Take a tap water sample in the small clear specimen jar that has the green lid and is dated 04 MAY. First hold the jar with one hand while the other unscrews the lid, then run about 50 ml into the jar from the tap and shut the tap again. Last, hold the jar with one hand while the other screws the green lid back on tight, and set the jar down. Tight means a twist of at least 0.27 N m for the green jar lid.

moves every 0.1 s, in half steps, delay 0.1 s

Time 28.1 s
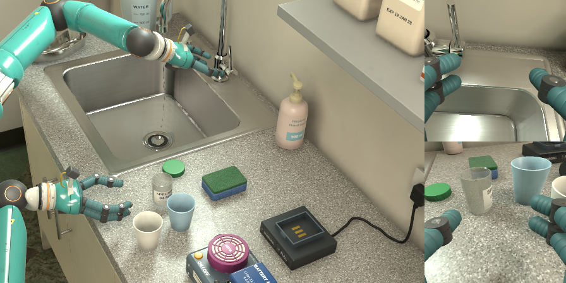C539 R460757520594521528529500404065t500458645i512541647m488541647e404783439 L509739622580552531540493409066t500542646i512460647m488459647e404719650

L469514433495548506500
L470512432495548506500
L469512431495548506500
L467514429496550504500
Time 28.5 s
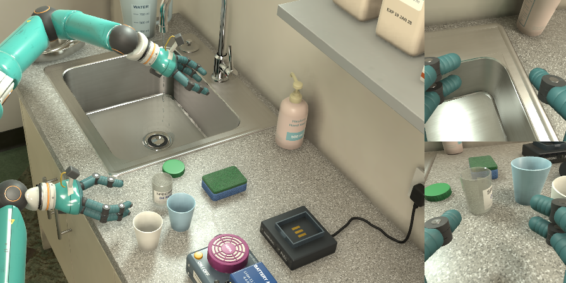C539 R460757520594521528529500404065t500458645i512541647m488541647e404783439 L502742606583556500506491401066t500542646i512460647m488459647e397728652

L464518426499550501500e473520505
L463520422501552499500e478516504
L461520418503554494500e483512501
L460520417503554494500
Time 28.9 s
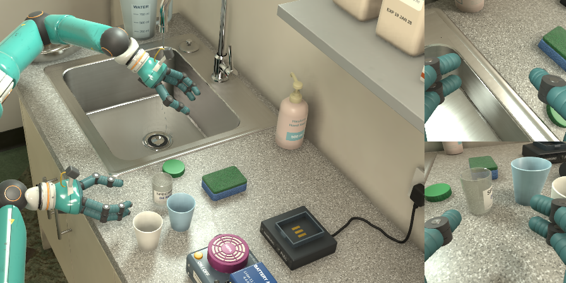C539 R460757520594521528529500404065t500458645i512541647m488541647e404783439 L494746589577555469468492406066t500542646i512460647m488459647e392732653

L460520420504552496500
L461518418504554496500
L463518417503554494500
L463520417503554494500
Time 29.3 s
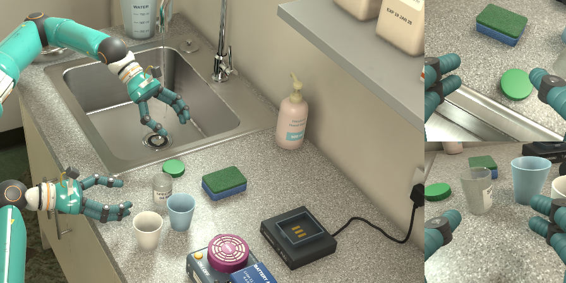C539 R460757520594521528529500404065t500458645i512541647m488541647e404783439 L485750570562553442434495425066t500542646i512460647m488459647e394732652

L463520419504552496500
L464518424504550496500
L472514436503542497500
L480510454501530499500
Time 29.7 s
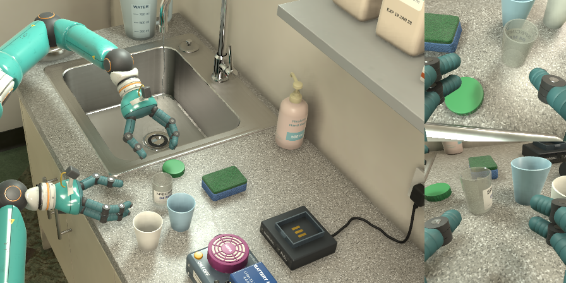C539 R460757520594521528529500404065t500458645i512541647m488541647e404783439 L477753554539553425412499453066t500542646i512460647m488459647e402730650

L488506475501516499500
hold
L499500499500502500500
hold
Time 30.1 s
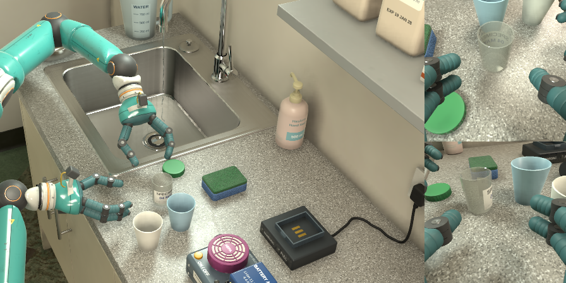C539 R460757520594521528529500404065t500458645i512541647m488541647e404783439 L475754550534554423408500460066t500542646i512460647m488459647e404730650

hold
hold
hold
hold
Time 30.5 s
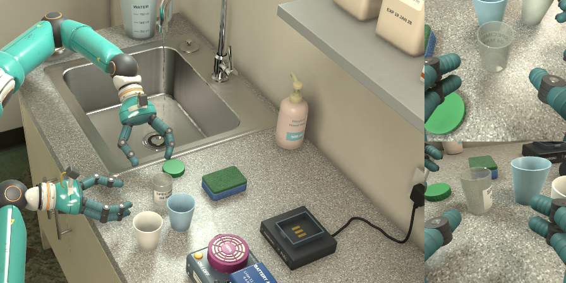C539 R460757520594521528529500404065t500458645i512541647m488541647e404783439 L475754550534554423408500460066t500542646i512460647m488459647e404730650

hold
hold
hold
L501500499
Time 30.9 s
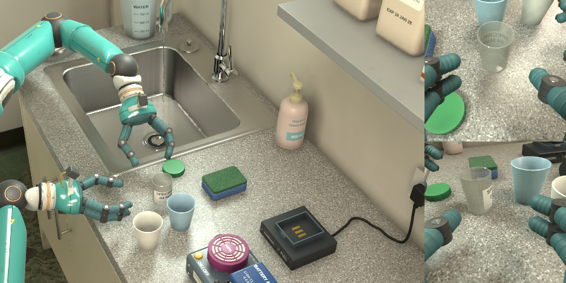C539 R460757520594521528529500404065t500458645i512541647m488541647e404783439 L475754550534554423408500460066t500542646i512460647m488459647e404730650

L504504493
L505510486
L509518473e525466490
L513524463e539446484
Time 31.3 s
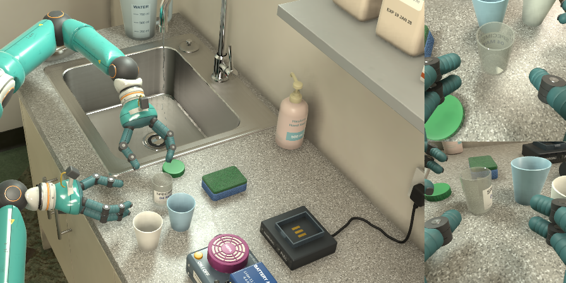C539 R460757520594521528529500404065t500458645i512541647m488541647e404783439 L476756547534554423408500460066t500542646i512460647m488459647e408726649

L517526458e546446480
L518524462e546460477
L516524468e540488480
L513522474e532520489
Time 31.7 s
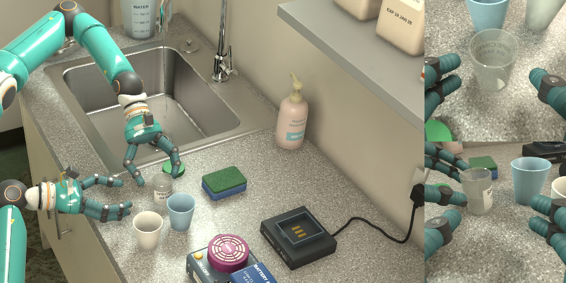C539 R460758520594521528529500404065t500458645i512541647m488541647e404784440 L480762539534554423408500460066t500542646i512460647m488459647e417718644

L509516478e525526490
L505508486
L501508493
hold
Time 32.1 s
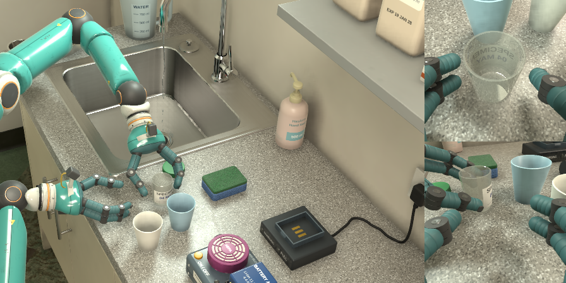C539 R460757520594521528529500404065t500458645i512541647m488541647e404784440 L481764535534553423408500460066t500542646i512460647m488459647e421722643

hold
hold
hold
hold
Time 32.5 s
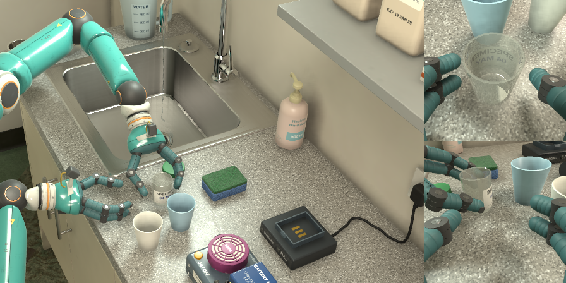C539 R460757520594521528529500404065t500458645i512541647m488541647e404784440 L481764535534554423408500460066t500542646i512460647m488459647e421722643

hold
hold
hold
hold
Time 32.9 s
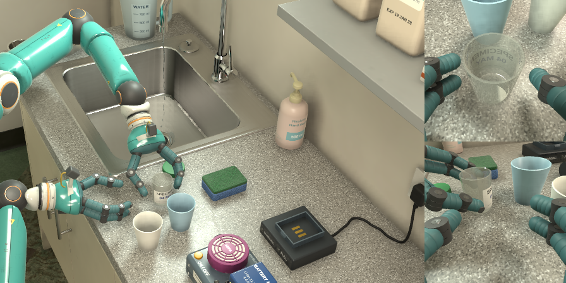C539 R460757520594521528529500404065t500458645i512541647m488541647e404784440 L481764535534554423408500460066t500542646i512460647m488459647e421722643

hold
hold
hold
hold
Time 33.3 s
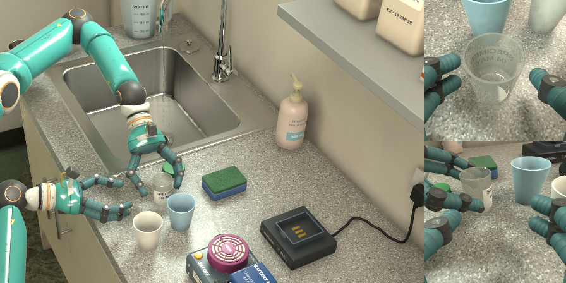C539 R460757520594521528529500404065t500458645i512541647m488541647e404784440 L481764535534554423408500460066t500542646i512460647m488459647e421722643

hold
hold
Lt500496500i500504500m500504500
Lt500495500i500505500m500505500
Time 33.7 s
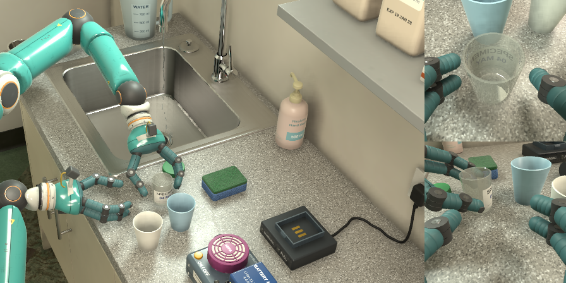C539 R460757520594521528529500404065t500458645i512541647m488541647e404784440 L481764535534554423408500460062t500540646i512461647m488460647e421722643

Lt500495500i500505500m500505500
Lt500495500i500505500m500505500
Lt500495500i500505500m500505500
Lt500495500i500505500m500505500
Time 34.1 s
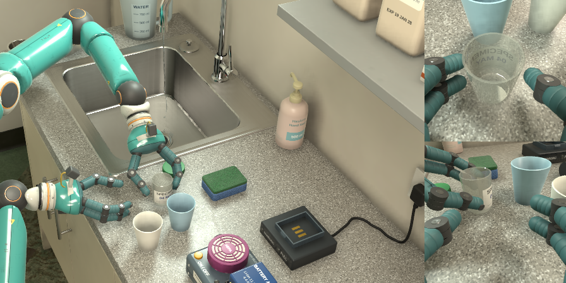C539 R460757520594521528529500404065t500458645i512541647m488541647e404784440 L481764535534554423408500460052t500535646i512466647m488465647e421722643

Lt500495500i500505500m500505500
Lt500495500i500506500m500505500
Lt500495500i500506500m500506500
Lt500499500i500501500m500506500
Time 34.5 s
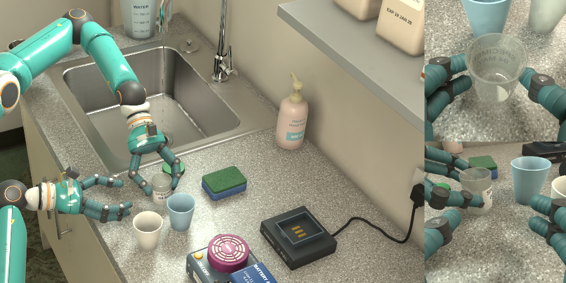C539 R460757520594521528529500404065t500458645i512541647m488541647e404784440 L481764535534554423408500460043t500530646i512471647m488471647e421722643

Lt500498499i500502499m500501499
Lt500492497i500506498m500504498
Lt500485496i500511497m500509497
Lt500481495i500514497m500513497
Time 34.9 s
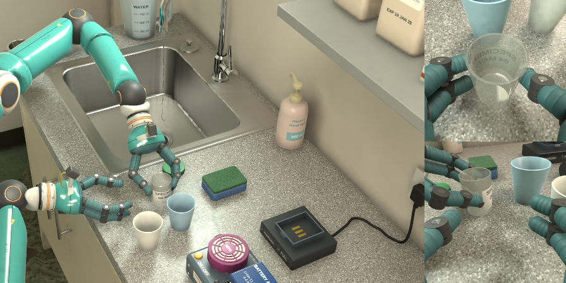C539 R460757520594521528529500404065t500458645i512541647m488541647e404784440 L481764535534554423408500460040t500529645i512471647m488472646e421722643

Lt500483495
hold
Li500515496
hold
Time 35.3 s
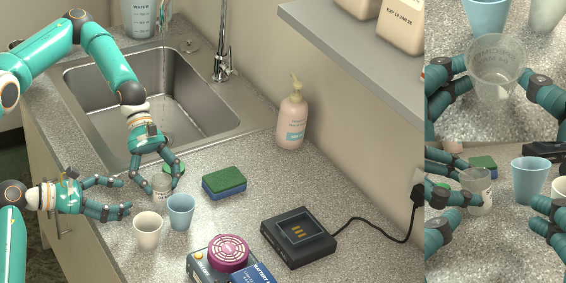C539 R460757520594521528529500404065t500458645i512541647m488541647e404784440 L481764535534554423408500460040t500528645i512471647m488472646e421722643

hold
hold
hold
hold
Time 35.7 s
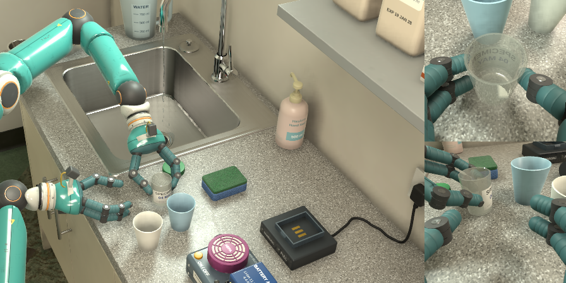C539 R460757520594521528529500404065t500458645i512541647m488541647e404784440 L481764535534554423408500460040t500529645i512471647m488472646e421722643

hold
hold
hold
hold
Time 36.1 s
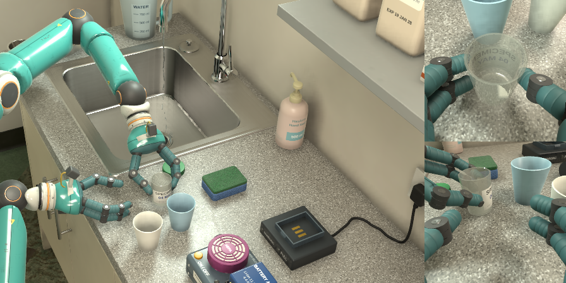C539 R460757520594521528529500404065t500458645i512541647m488541647e404784440 L481764535534554423408500460040t500529645i512471647m488472646e421722643

hold
hold
hold
hold
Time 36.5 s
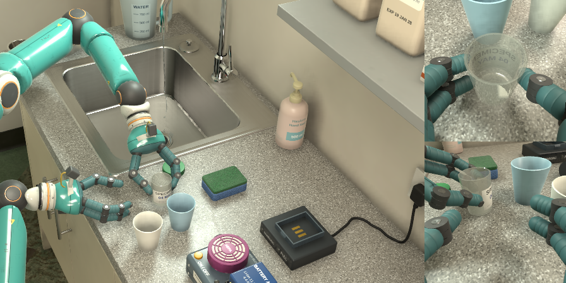C539 R460757520594521528529500404065t500458645i512541647m488541647e404784440 L481764535534554423408500460040t500529645i512471647m488472646e421722643

hold
hold
hold
hold
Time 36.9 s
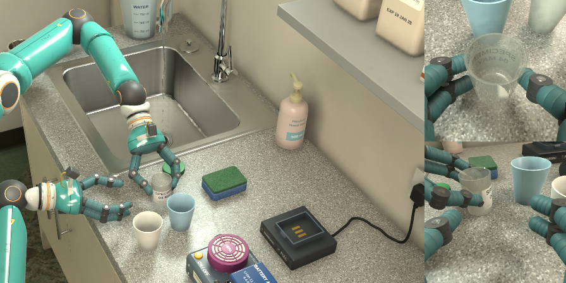C539 R460757520594521528529500404065t500458645i512541647m488541647e404784440 L481764535534554423408500460040t500529645i512471647m488472646e421722643

hold
hold
hold
hold
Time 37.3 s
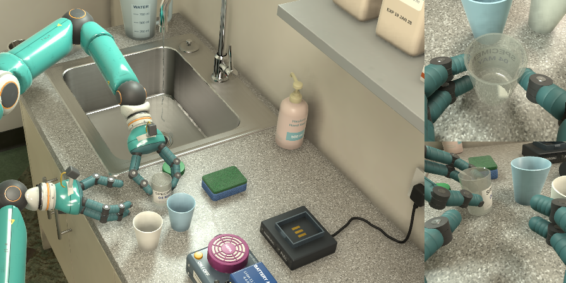C539 R460757520594521528529500404065t500458645i512541647m488541647e404784440 L481764535534554423408500460040t500529645i512471647m488472646e421722643

hold
hold
hold
hold
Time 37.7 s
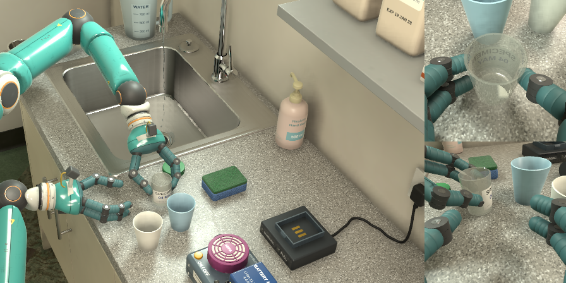C539 R460757520594521528529500404065t500458645i512541647m488541647e404784440 L481764535534554423408500460040t500529645i512471647m488472646e421722643

hold
hold
hold
hold
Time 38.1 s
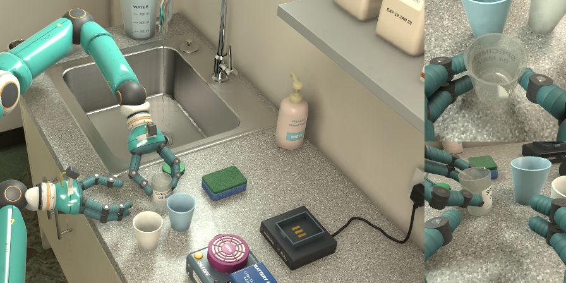C539 R460757520594521528529500404065t500458645i512541647m488541647e404784440 L481764535534554423408500460040t500529645i512471647m488472646e421722643

hold
hold
hold
hold
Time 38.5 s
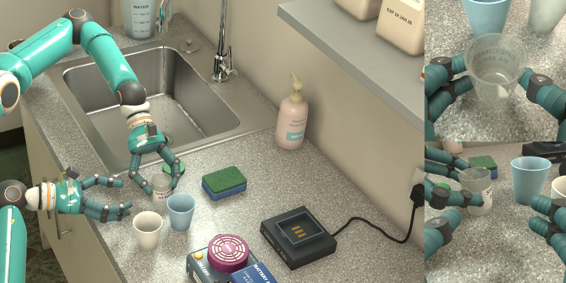C539 R460757520594521528529500404065t500458645i512541647m488541647e404784440 L481764535534554423408500460040t500529645i512471647m488472646e421722643

hold
hold
hold
hold
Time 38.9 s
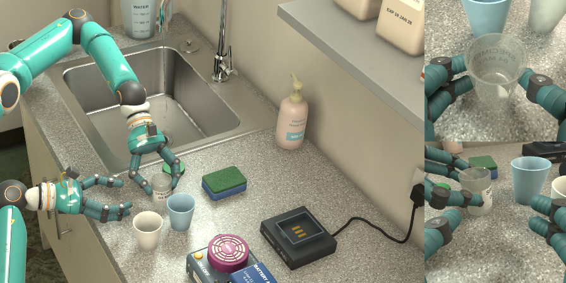C539 R460757520594521528529500404065t500458645i512541647m488541647e404784440 L481764535534554423408500460040t500529645i512471647m488472646e421722643

hold
hold
hold
hold
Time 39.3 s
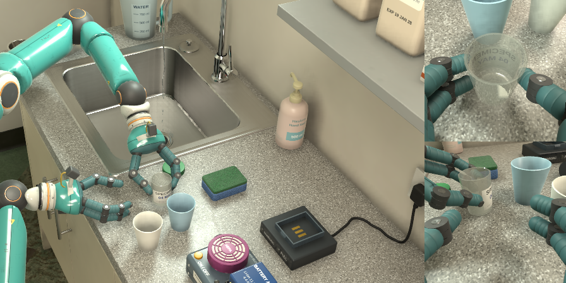C539 R460757520594521528529500404065t500458645i512541647m488541647e404784440 L481764535534554423408500460040t500529645i512471647m488472646e421722643

hold
hold
hold
hold
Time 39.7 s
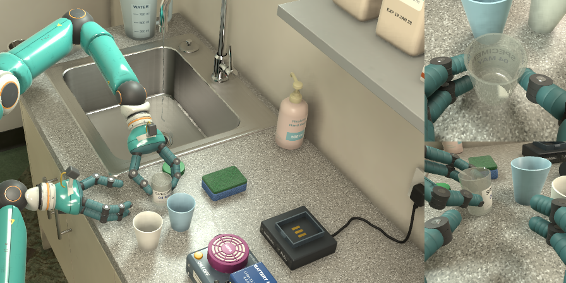C539 R460757520594521528529500404065t500458645i512541647m488541647e404784440 L481764535534554423408500460040t500529645i512471647m488472646e421722643

hold
hold
L500492500
L500480500
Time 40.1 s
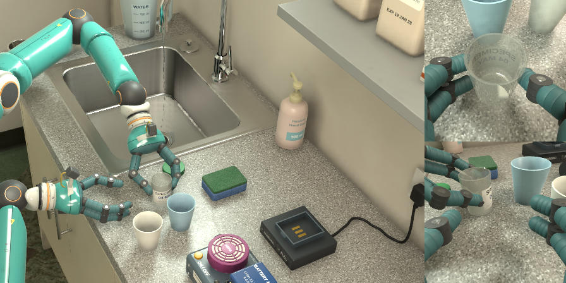C539 R460757520594521528529500404065t500458645i512541647m488541647e404784440 L481763535534554423408500460040t500529645i512471647m488472646e421722643

L502466504500502500500
L503458508500506500500
L508458518500514500500
L511462529500522500500
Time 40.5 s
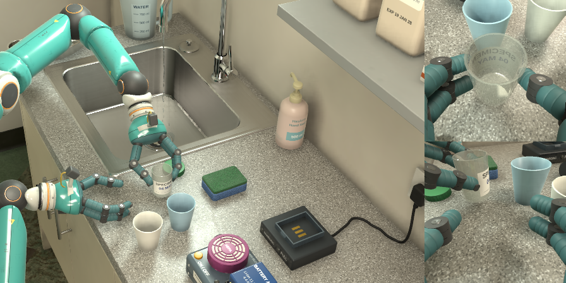C539 R460757520594520528529500404065t500458645i512541647m488541647e404784440 L482755537530554421406500465040t500529645i512471647m488472646e419720643

L512468543500528500500
L508474556500526500500
L500482571
L491490584500500500500
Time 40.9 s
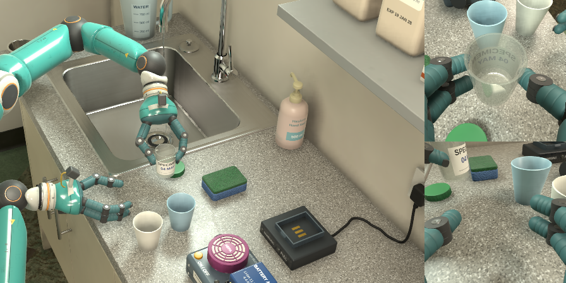C539 R460757520594521529529500404065t500458645i512541647m488541647e404784440 L483750549517553417402500480040t500529645i512471647m488472646e417730645

L483496596500488500500
L480500604500480500500e415540528
L479502608500476500500e412542522
L479502608500476500500e416540515
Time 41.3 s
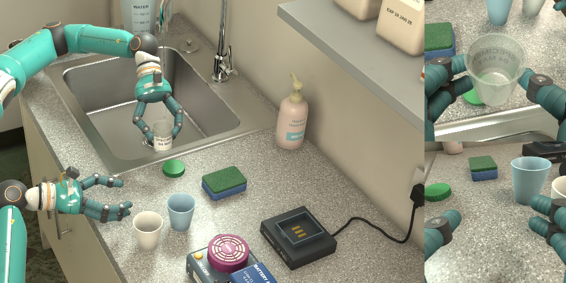C539 R460757520594520529529500404065t500458645i512541647m488541647e404783439 L479749571527553419405500468040t500529645i512471647m488472646e399739650

L480504607501476501500
L480502607501476501500
L480502607501476501500
L479502606500476500500
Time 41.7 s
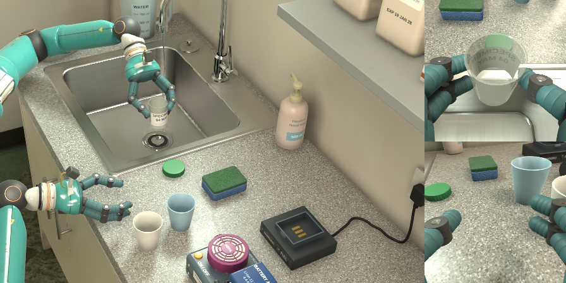C539 R460757520594521529529500404065t500458645i512541647m488541647e404783439 L475749595541553426412500452040t500529645i512471647m488472646e384746651

L479502606500476500500
L482502606500476500500e448506498
L482502606500476500500
L479500606501476501500
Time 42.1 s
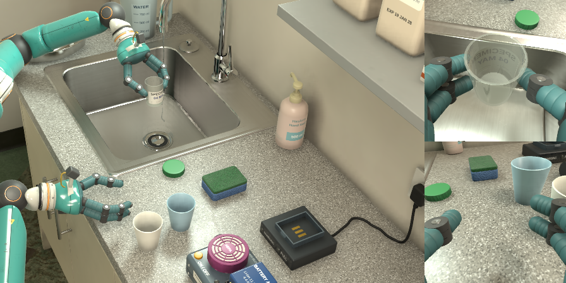C539 R460757520594521528529500404065t500458645i512541647m488541647e404783439 L471749618554553434422500437040t500529645i512471647m488472646e372749651

L479500606501478501500
L480500604500478500500
L482502600500478500500
L483502593500478500500
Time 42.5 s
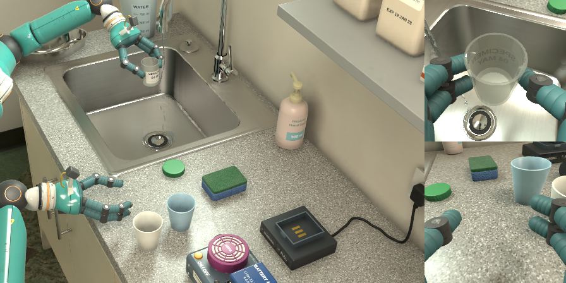C539 R460757520594521528529500404065t500458645i512541647m488541647e404783439 L467749641564553444434500425040t500529645i512471647m488472646e366749650

L489500568500484500500
L492500544500490500500
L497500521
L500500506503498500500
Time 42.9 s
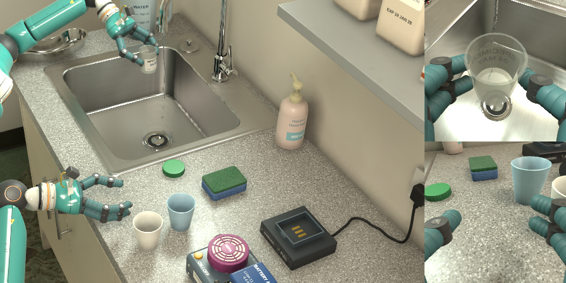C539 R460757520594521528529500404065t500458645i512541647m488541647e404783439 L465749652568553449441500420040t500529645i512471647m488472646e365748650

hold
hold
hold
hold
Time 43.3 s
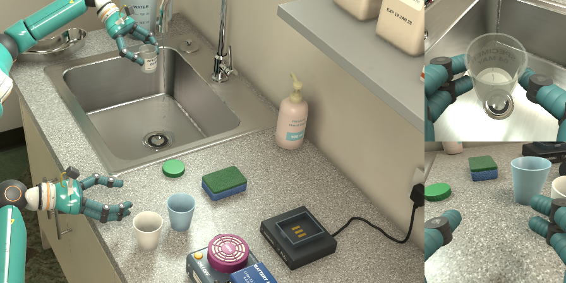C539 R460757520594521528529500404065t500458645i512541647m488541647e404783439 L465749652568553450441501419040t500529645i512471647m488472646e364748650

hold
hold
hold
hold
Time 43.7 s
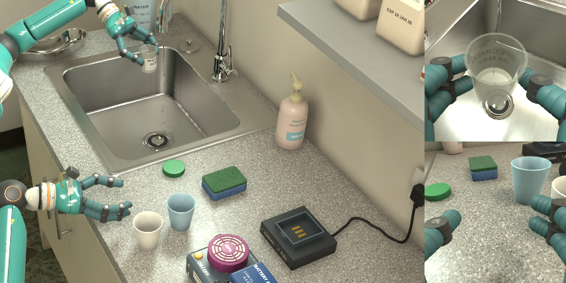C539 R460757520594521528529500404065t500458645i512541647m488541647e404783439 L465749652568553450441501419040t500529645i512471647m488472646e364748650

hold
L510500493
L521500484
L536500473
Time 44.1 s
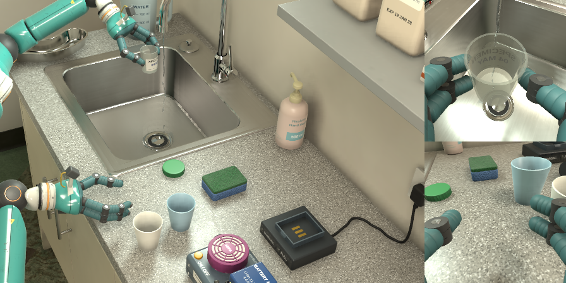C539 R460757520594521528529500404065t500458645i512541647m488541647e404783439 L468749650568553450441501419040t500529645i512471647m488472646e366748650

L545500466
L541500470
L529498480
L512500490
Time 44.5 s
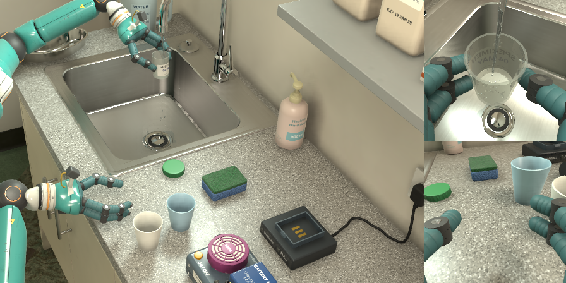C539 R460757520594521528529500404065t500458645i512541647m488541647e404783439 L476749644568553450441501419040t500529645i512471647m488472646e371747651

L503500497
L500500500
hold
hold
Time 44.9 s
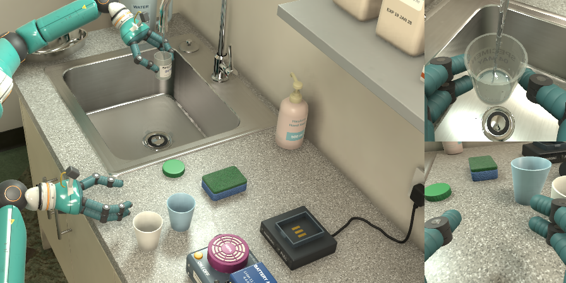C539 R460757520594521528529500404065t500458645i512541647m488541647e404783439 L476749644568553450441501419040t500529645i512471647m488472646e371747651

hold
hold
hold
hold
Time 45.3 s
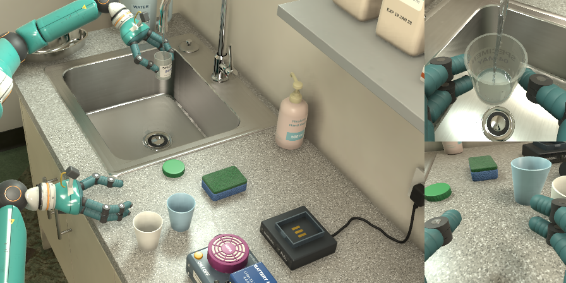C539 R460757520594521528529500404065t500458645i512541647m488541647e404783439 L476749644568553450441501419040t500529645i512471647m488472646e371747651

hold
hold
hold
hold
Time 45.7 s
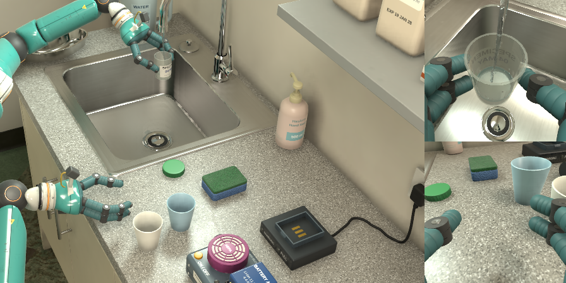C539 R460757520594521528529500404065t500458645i512541647m488541647e404783439 L476749644568553450441501419040t500529645i512471647m488472646e371747651

hold
hold
hold
hold
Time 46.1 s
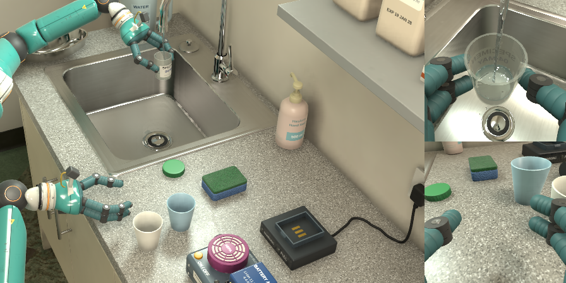C539 R460757520594521528529500404065t500458645i512541647m488541647e404783439 L476749644568553450441501419040t500529645i512471647m488472646e371747651

hold
hold
hold
hold
